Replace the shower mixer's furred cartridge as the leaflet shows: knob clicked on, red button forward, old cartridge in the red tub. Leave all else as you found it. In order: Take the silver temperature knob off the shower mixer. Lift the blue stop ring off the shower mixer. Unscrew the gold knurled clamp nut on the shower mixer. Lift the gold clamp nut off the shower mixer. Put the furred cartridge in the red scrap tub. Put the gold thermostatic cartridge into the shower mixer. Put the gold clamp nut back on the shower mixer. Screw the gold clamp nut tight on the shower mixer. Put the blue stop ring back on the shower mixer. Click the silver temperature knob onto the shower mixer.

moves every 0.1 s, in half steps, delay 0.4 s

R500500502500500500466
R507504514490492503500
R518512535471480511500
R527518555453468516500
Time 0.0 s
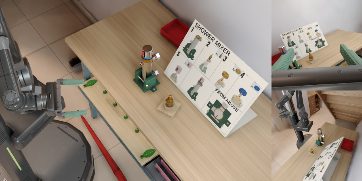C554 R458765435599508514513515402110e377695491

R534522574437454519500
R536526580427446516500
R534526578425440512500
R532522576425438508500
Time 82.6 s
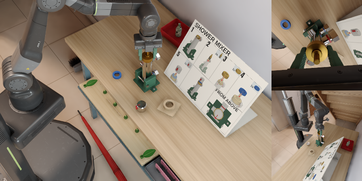C554 R513801510500600500600500500048e427708504

hold
hold
R498498500500500500510
hold
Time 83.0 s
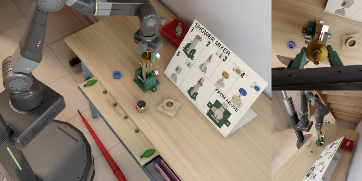C554 R513801510500600500581500441047e427708504

hold
hold
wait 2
R496498500500450500500
R496498500500400500500
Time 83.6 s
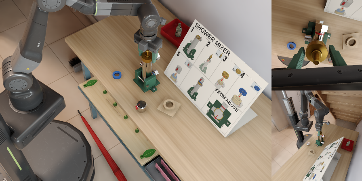C554 R513801510500600500580500440057e427708504

R498498500500386500500
R498498500500384500500
R498500500500382500500
R498498500500384500500
R496498500500384500500
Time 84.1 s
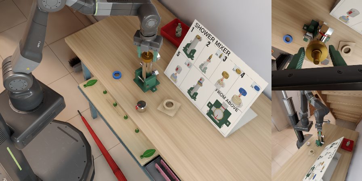C554 R513801510500600500597500474057e427708504

R496498500500384500500
R498498500500384500500
R498498500500384500500
R498498500500384500500
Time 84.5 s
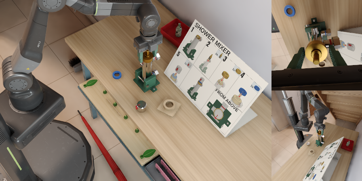C554 R513801510500600500580500559057e427708504

R498498500500384500500
R498498500500384500500
R496500500500384500500
R496498498500384500500
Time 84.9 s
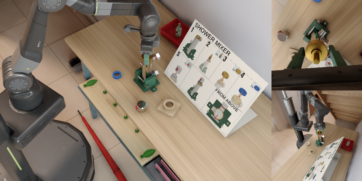C554 R513801510500600500504500600057e427708504

R498498500500384500500
R498498500500384500500
R498498500500384500500
R498498500500384498500
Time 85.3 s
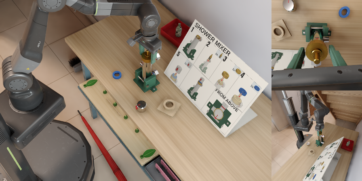C554 R513801510500600500424500565057e427708504

R498498500500384498500
R496498500500382500500
R496498500500392500500
R498498500500434500500
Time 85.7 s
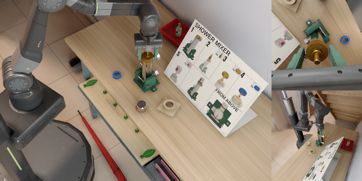C554 R513801510499600500402499481057e428708504

R498498500500478500500
hold
hold
R496498500500500500486
